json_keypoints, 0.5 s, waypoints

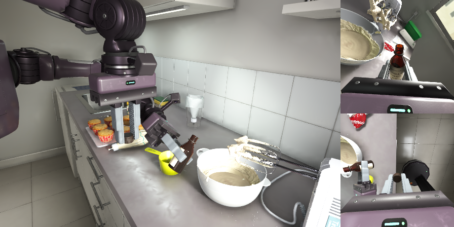R 557 -32 235, 0 0 -100, -63 -78 0, 21. L 658 58 144, 71 -56 -42, -25 -76 60, 35. Camera 716 -378 410, -20 92 -33, 98 21 1
{"right": {"points": [557.0, -32.3, 354.8, 569.6, -16.3, 234.8, 543.9, -48.3, 234.8]}, "left": {"points": [572.9, 126.0, 195.2, 651.3, 37.6, 160.7, 665.0, 79.3, 128.1]}}

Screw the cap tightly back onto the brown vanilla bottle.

{"right": {"points": [557.0, -32.4, 354.7, 563.2, -24.7, 234.7, 550.5, -40.1, 234.7]}, "left": {"points": [518.5, 93.8, 184.2, 603.5, 13.2, 149.5, 622.5, 51.9, 135.7]}}
